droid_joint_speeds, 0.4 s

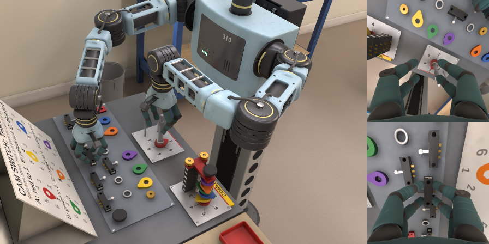R joints 82 14 -95 66 -95 80 -121, 547 -51 52, 1 0 -100, 99 -11 1, 13, tips 19 -13 131, 19 16 131, -19 15 131, -19 -15 131. L joints 92 29 -89 119 -87 91 19, 355 39 159, -1 0 -100, 32 -95 0, 36, tips 19 26 131, 19 -26 132, -19 -25 131, -19 26 132. Torso joints 727. Camera 853 699 887, -50 -56 -65, -79 60 9

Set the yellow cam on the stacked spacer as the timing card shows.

[0.23, 0.43, 0.13, 1.03, 0.10, 0.27, 1.66, 1.00, 0.000, 0.000, 0.000, 0.000, 0.000, 0.000, 0.000, 0.000, 0.000, 0.000, 0.000, 0.000, -0.27, 0.22, -0.19, -0.38, -0.33, -0.26, 1.11, 0.68, 0.000, 0.000, 0.000, 0.000, 0.000, 0.000, 0.000, 0.000, 0.000, 0.000, 0.000, 0.000, 0.001]
